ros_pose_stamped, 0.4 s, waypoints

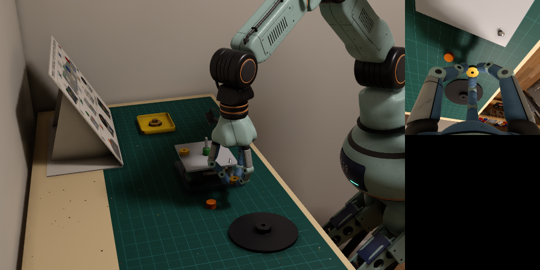R 478 286 59, 0 -1 -100, -99 17 0, 19, tips 0 -17 146, 15 9 146, -16 9 146. Base. Camera 779 1306 621, -20 -90 -40, -97 23 -3
pose: {position: {x: 0.4782, y: 0.2865, z: 0.0595}, orientation: {x: 0.645, y: -0.764, z: 0.002, w: 0.002}}
gripper: {position: 0.0189}
thumb: {thumb_x: 0.0000, thumb_y: -0.0172, thumb_z: 0.1460}
index: {index_x: 0.0147, index_y: 0.0088, index_z: 0.1460}
middle: {middle_x: -0.0159, middle_y: 0.0086, middle_z: 0.1459}
base: {forward: 0.0000, left: 0.0000, turn_left: 0.000}

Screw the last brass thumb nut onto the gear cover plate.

pose: {position: {x: 0.4691, y: 0.2219, z: 0.0994}, orientation: {x: 0.739, y: -0.674, z: 0.000, w: 0.007}}
gripper: {position: 0.0042}
thumb: {thumb_x: 0.0000, thumb_y: -0.0056, thumb_z: 0.1407}
index: {index_x: 0.0009, index_y: 0.0002, index_z: 0.1380}
middle: {middle_x: -0.0026, middle_y: 0.0010, middle_z: 0.1389}
base: {forward: 0.0000, left: -0.0001, turn_left: 0.000}
